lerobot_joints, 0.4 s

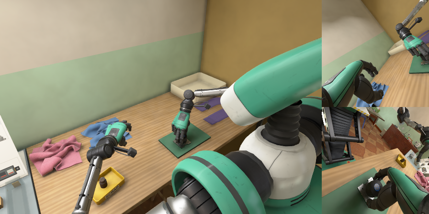R joints 90 35 -97 79 123 -71 -86, 486 -81 846, 0 -1 -100, -50 87 -1, 56, tips 15 11 125, 24 82 125, 6 83 125, -10 40 66, -22 39 59. L joints 22 71 -22 117 97 -22 -28, 533 201 963, 43 -38 -82, -60 55 -58, 46, tips 15 -16 124, 24 -77 125, 6 -77 125, -10 -40 66, -22 -39 59. Torso joints 234. Base. Camera -84 403 1530, 71 -44 -55, -54 -84 -2
{"right_j1.pos": 90.1, "right_j2.pos": 35.5, "right_j3.pos": -96.9, "right_j4.pos": 79.2, "right_j5.pos": 123.2, "right_j6.pos": -71.3, "right_j7.pos": -85.6, "right_grip.pos": 59, "right_thumb_x.pos": 14.9, "right_thumb_y.pos": 11.0, "right_thumb_z.pos": 124.5, "right_index_x.pos": 23.5, "right_index_y.pos": 81.8, "right_index_z.pos": 125.3, "right_middle_x.pos": 6.3, "right_middle_y.pos": 82.5, "right_middle_z.pos": 125.0, "right_ring_x.pos": -9.8, "right_ring_y.pos": 40.2, "right_ring_z.pos": 66.0, "right_little_x.pos": -21.6, "right_little_y.pos": 39.3, "right_little_z.pos": 59.3, "left_j1.pos": 22.2, "left_j2.pos": 71.3, "left_j3.pos": -21.6, "left_j4.pos": 116.5, "left_j5.pos": 96.7, "left_j6.pos": -22.3, "left_j7.pos": -27.7, "left_grip.pos": 48, "left_thumb_x.pos": 15.3, "left_thumb_y.pos": -15.9, "left_thumb_z.pos": 124.1, "left_index_x.pos": 23.9, "left_index_y.pos": -77.2, "left_index_z.pos": 125.0, "left_middle_x.pos": 5.9, "left_middle_y.pos": -77.4, "left_middle_z.pos": 125.2, "left_ring_x.pos": -10.0, "left_ring_y.pos": -40.1, "left_ring_z.pos": 65.7, "left_little_x.pos": -21.6, "left_little_y.pos": -39.3, "left_little_z.pos": 59.3, "t1.pos": 233.9, "forward.pos": 0.0, "left.pos": 0.0, "turn_left.pos": 0.0}

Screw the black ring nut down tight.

{"right_j1.pos": 89.7, "right_j2.pos": 16.3, "right_j3.pos": -96.1, "right_j4.pos": 57.9, "right_j5.pos": 116.4, "right_j6.pos": -102.7, "right_j7.pos": -128.4, "right_grip.pos": 59, "right_thumb_x.pos": 14.7, "right_thumb_y.pos": 11.0, "right_thumb_z.pos": 124.5, "right_index_x.pos": 23.5, "right_index_y.pos": 82.5, "right_index_z.pos": 125.3, "right_middle_x.pos": 5.9, "right_middle_y.pos": 83.1, "right_middle_z.pos": 125.1, "right_ring_x.pos": -9.9, "right_ring_y.pos": 40.3, "right_ring_z.pos": 65.8, "right_little_x.pos": -21.5, "right_little_y.pos": 39.0, "right_little_z.pos": 59.3, "left_j1.pos": 22.1, "left_j2.pos": 71.3, "left_j3.pos": -21.6, "left_j4.pos": 116.5, "left_j5.pos": 96.9, "left_j6.pos": -22.3, "left_j7.pos": -27.8, "left_grip.pos": 48, "left_thumb_x.pos": 15.2, "left_thumb_y.pos": -15.2, "left_thumb_z.pos": 124.4, "left_index_x.pos": 23.9, "left_index_y.pos": -77.2, "left_index_z.pos": 125.0, "left_middle_x.pos": 5.9, "left_middle_y.pos": -78.2, "left_middle_z.pos": 125.3, "left_ring_x.pos": -10.2, "left_ring_y.pos": -40.1, "left_ring_z.pos": 65.6, "left_little_x.pos": -21.1, "left_little_y.pos": -39.4, "left_little_z.pos": 59.4, "t1.pos": 234.0, "forward.pos": 0.0, "left.pos": 0.0, "turn_left.pos": 0.0}
